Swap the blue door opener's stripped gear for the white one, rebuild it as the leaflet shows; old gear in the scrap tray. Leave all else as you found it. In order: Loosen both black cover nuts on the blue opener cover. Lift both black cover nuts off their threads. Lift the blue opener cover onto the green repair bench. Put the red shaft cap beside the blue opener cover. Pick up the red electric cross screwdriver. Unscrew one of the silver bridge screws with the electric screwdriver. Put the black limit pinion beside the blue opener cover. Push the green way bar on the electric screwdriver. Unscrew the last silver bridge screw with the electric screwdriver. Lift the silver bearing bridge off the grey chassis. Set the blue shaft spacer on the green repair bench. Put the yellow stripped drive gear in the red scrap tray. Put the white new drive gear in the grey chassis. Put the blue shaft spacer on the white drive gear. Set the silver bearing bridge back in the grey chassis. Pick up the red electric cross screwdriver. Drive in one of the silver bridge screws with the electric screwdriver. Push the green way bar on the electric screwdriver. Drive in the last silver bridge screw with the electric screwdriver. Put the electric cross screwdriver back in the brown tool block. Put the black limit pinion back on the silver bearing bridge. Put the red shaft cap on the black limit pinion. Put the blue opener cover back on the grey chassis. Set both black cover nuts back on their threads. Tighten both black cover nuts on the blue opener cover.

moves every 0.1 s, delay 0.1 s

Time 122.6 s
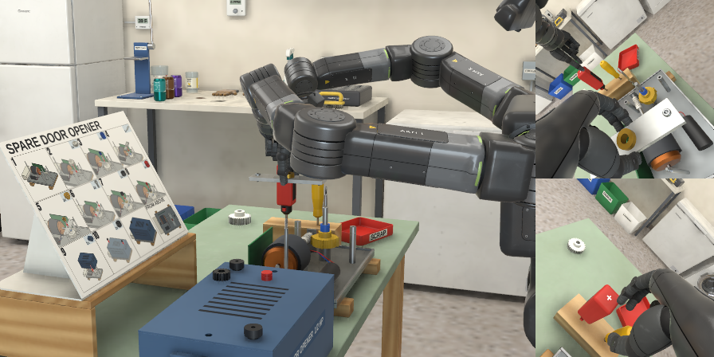C513 R517594725497600500495500600040t515520624i523575626m506575625r490541566l479539559e598535710 L510590645500600500467500406034t516478624i524429625m507429625r490457556l478458551e522556551

R521508442500459499500t500505499i500495499m500495499 Lt503466487
R520512444500460499500t501516496i499490498m500490498r500500498l500500499
R520514444500460499500t500499500i500501500m501500500r499500500l500500501
R519519446500461499500i500503501m500502501
R518522449500464499500t499490502
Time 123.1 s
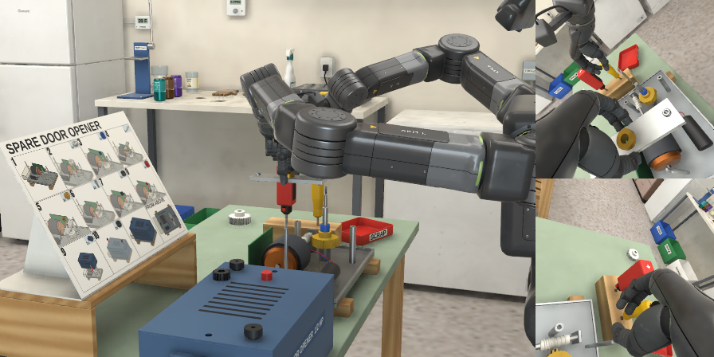C513 R527600699499600500434500575027t516527623i523569625m507569625r490540565l478539559e613537718 L510590645500600500467500406034t516478624i524429625m507429625r490457556l478458551e522556551

R515523459500470499500r500500501e509509507
R512521468500477500500m500501500e505507504
R507515481500486500500
R504507490
hold
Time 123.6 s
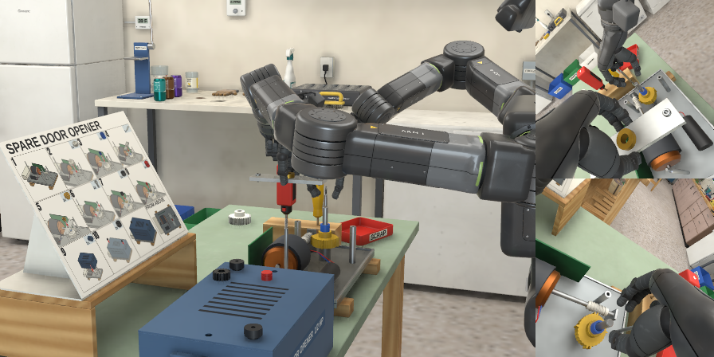C513 R532609686500600501413500549033t515523624i523571625m506571625r490540566l478539560e615540720 L509590645500600500467500406034t516478624i524429625m507429625r490457556l478458551e522556551

hold
hold
R500509500
R500521500
R501531500
R501533499
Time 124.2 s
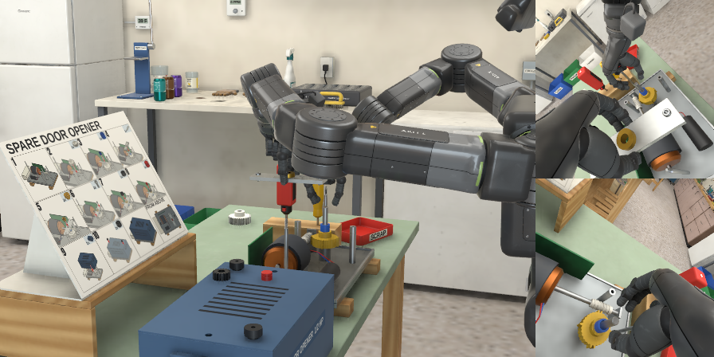C513 R532616686500600500413500549034t515523624i523571625m506571625r490540566l478539560e613543720 L510590645500600500467500406034t516478624i524429625m507429625r490457556l478458551e522556551

R501530499e492523503
R500524499e494521503
R501517499
R501512499t500502500i500497500m500497500
R501506499t500508500i500491500m500492500 Lt502466488
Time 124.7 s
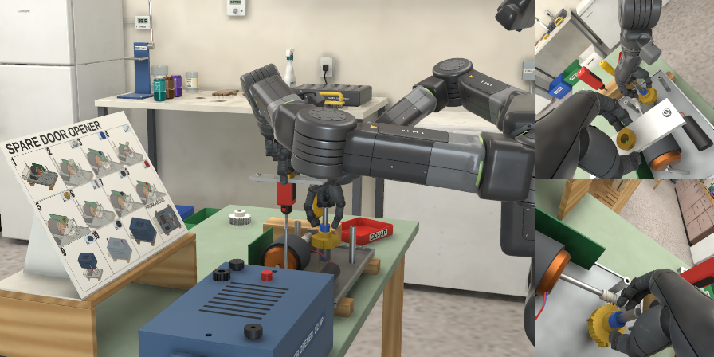C513 R532627686500600500413500549033t515523624i523571625m506571625r490540566l478539560e611550721 L510591645500600500467500406034t516478624i524429625m507429625r490457556l478458551e522556551

Rt500512500i500488500m500488500
Rt500511500i500489500m500489500
Rt500503500m500495500
Rt500503498i500497498m500498498r500500499l500500499
R501499498t501512496i499494497m500494496r500500497l500500498
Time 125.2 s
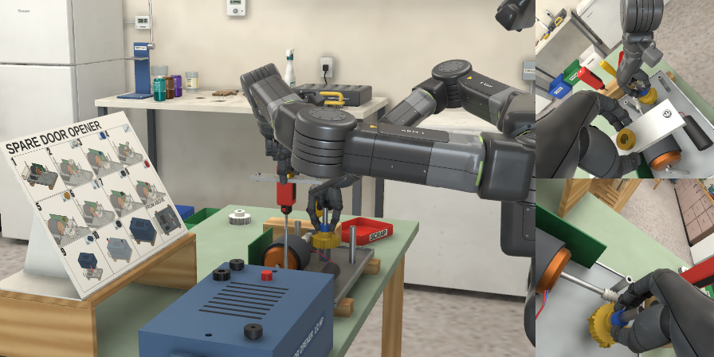C513 R532628687500600500413500549017t515530625i524560626m506562626r490540566l478539560e611551722 L509590645500600500467500406034t515478624i524429625m507429625r490457556l478458551e522556551

Rt502520493i498491496m500491495l501500497
Rt502517494i498492497r500500497
R501493498r500500497l501501497
R501486498i498491497
R500474498t502517495m499489495r500500497l500500498
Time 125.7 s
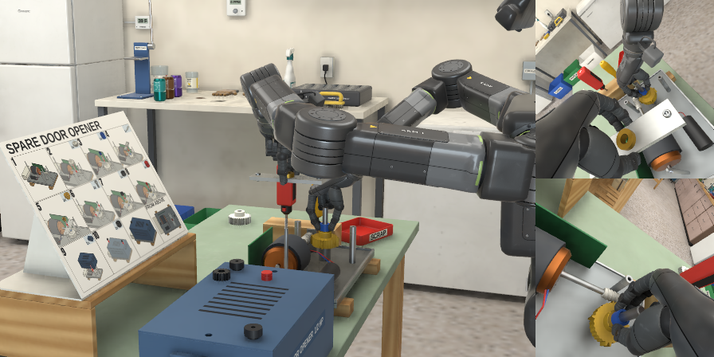C513 R532627686500600500413500549014t515532623i524561625m507561625r490540562l479540555e611550722 L509590645500600500467500406034t515478624i524429625m507429625r490457556l478458551e522556551

R500467499m499492496r500501497l500500498
R501461499t502512497i499493498m499494498l500500498
R504459501500501500500m500495498r500501497l500501498
R517469510500507500500l500501498
R531485520500513500500r500501498l500501498e529498507
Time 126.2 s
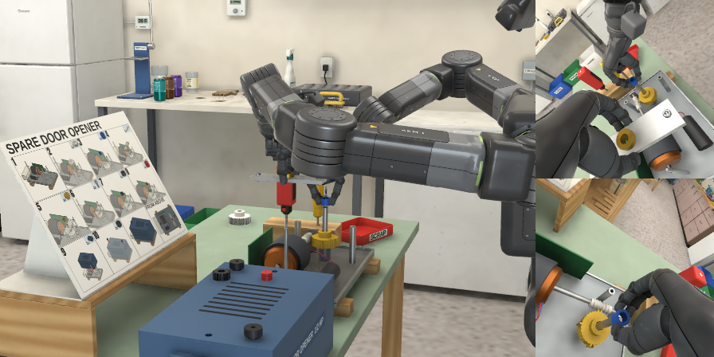C513 R534610688500600500414500551014t516532624i524561625m506561625r490541558l478541552e617544722 L509590645500600500467500406034t515478624i524429625m507429625r490457556l478458551e522556551

R537511523500515500500t501514496i499492498
R532530519500513500500t501516495i498491497m500493497r500501499
R523547513500510499500t501518494i498490497r500501499
R514552509500507499500t500512496i498492497m500495498e501529506
R509553505501504500500
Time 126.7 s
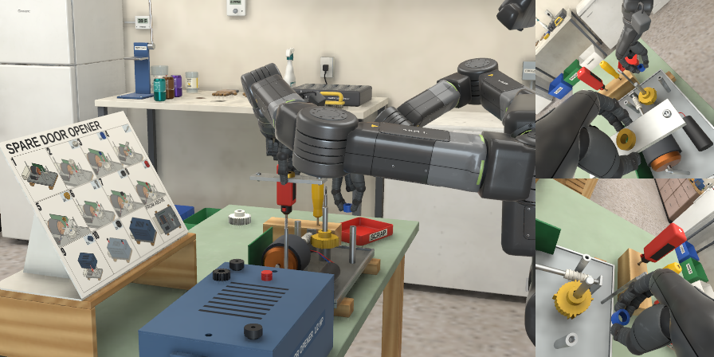C513 R547625697500600500426500567014t516532624i524561626m507561625r490543556l478542551e626553726 L510590645500600500467500406034t515478624i524429625m507429625r490457556l478458551e522556551

R508551504501503500500
R507542502500502500500t501515495i499492497m499494497
R504532501t502517494i499491497m499493497
R502521499t501515495i499492497m499494497
R501513499t501509497i499495498m500496498
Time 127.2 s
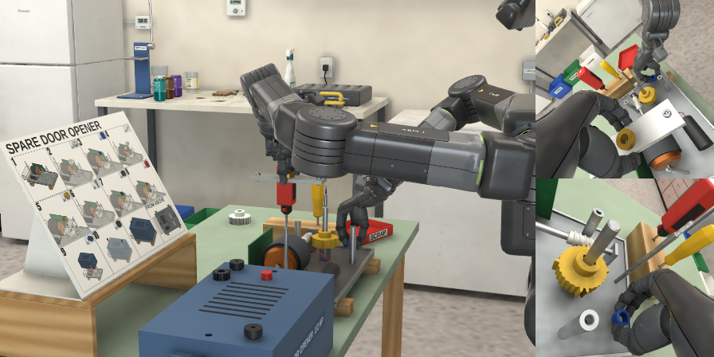C513 R549643698500600500428500570014t515532624i524561625m506560625r490543556l478542551e623561727 L510590645500600500467500406034t515478624i524429625m507429625r490457556l478458551e522556551

R500505498t500503499i499498499m500499499
R500501499t500499500i500501500m501500500 Lt504466488m498518493
Rt500499500m500501500
Rt500499500i500502500m500502500
Rt500498500i500503500m500503500
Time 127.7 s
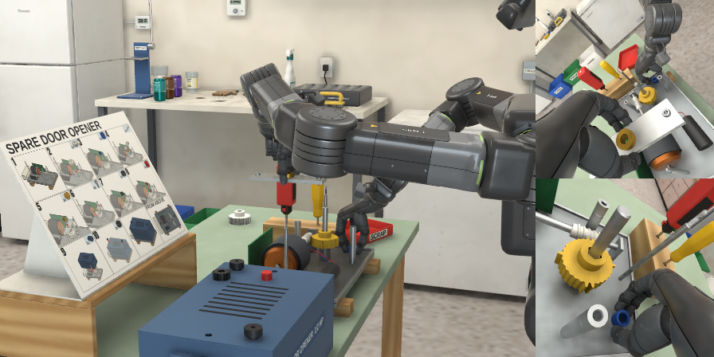C513 R549646698500600500428500570018t515529624i524562625m506562625r490543556l478542551e622563726 L510590645500600500467500406034t515478624i524429625m505429625r490457556l478458551e522556551

Rt500494500i500508500m500507500r500499501l500499501
Rt500492500i500511500m500507500r500497503l500499504
Rt500491501i500511501m500506501r500498506l500499503
Rt500493501i500508501r500499504l501499505
R501492499t500495501i500505501r500500503
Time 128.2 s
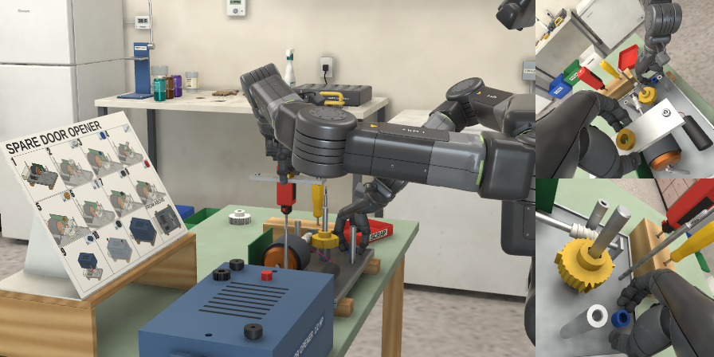C513 R549646698500600500428500570036t515520624i523572625m506570625r490540561l478540555e622563726 L510590645500600500467500406034t515478624i524429625m505429625r490457556l478458551e522556551

R500481499t500497500r500500502l500500503
R499466498t500497500i500504500m500506500r500500502l500500502
R498454497t500499500i500501500m500505500r500500502
R498447496501499500500t500501500r500500502
R496444496501498500500t500501500i500498500r500500502l501500501
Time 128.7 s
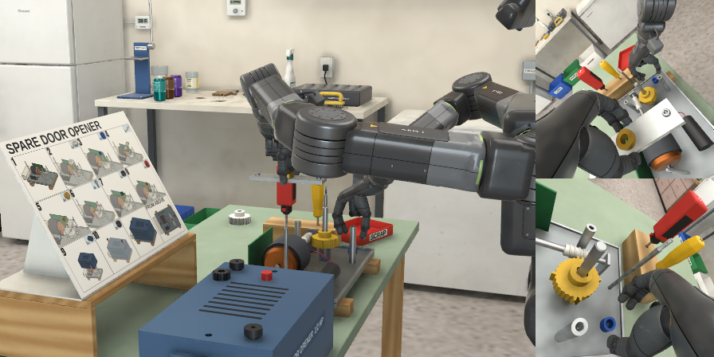C513 R549630698500600500428500570044t515517625i523577626m506575625r490540564l478540558e627557727 L510590645500600500467500406034t515478624i524429625m505429625r490457556l478458551e522556551

R492446493500496500500r500500502
R486449489500494500500
R477459483500490500500l500499501
R469473477500486500500
R467488476500486500500e472486491
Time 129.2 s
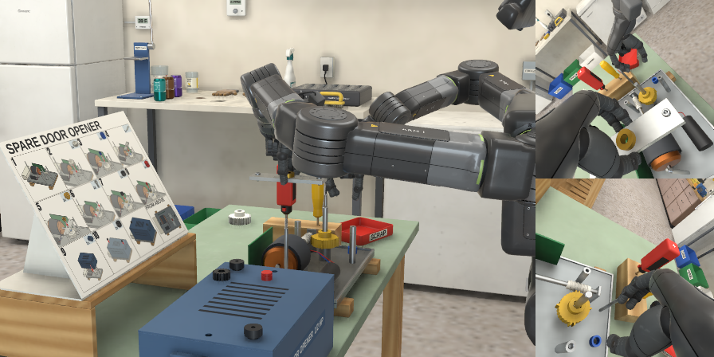C513 R542610693500600500421500562043t515518625i523575626m506575625r490540566l479539560e626550726 L510590645500600500467500406034t515478624i524429625m505429625r490457556l478458551e522556551

R472498479500488500500e475492492
R482502486500492500500
R492501492
hold
hold
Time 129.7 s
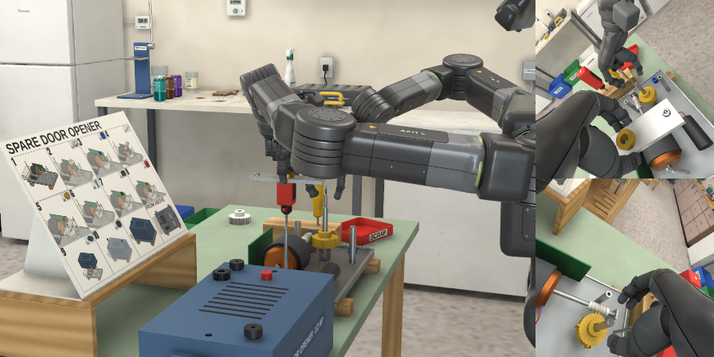C513 R532609686500600500413500549043t515518625i523575626m506575625r490540566l479539560e616547722 L510590645500600500467500406034t515478624i524429625m505429625r490457556l478458551e522556551

Lt502466488m500518493
hold
R500502499
R500512499
R500524499
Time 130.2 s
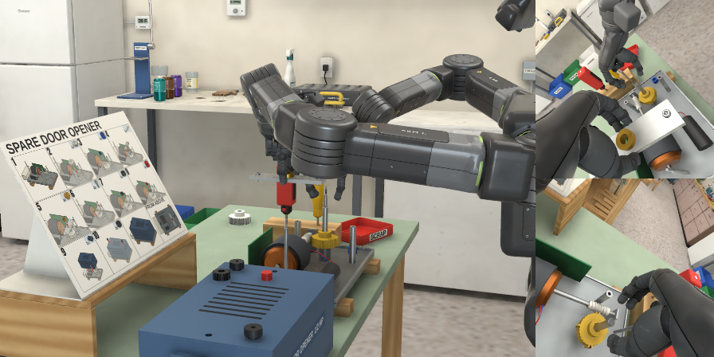C513 R532611686500600500413500549043t515518625i523575626m506575625r490540566l479539560e615548722 L510590645500600500467500406034t515478624i524429625m506429625r490457556l478458551e522556551

R501535499
R500539499
R501537499
R501530499
R501521499e494506499
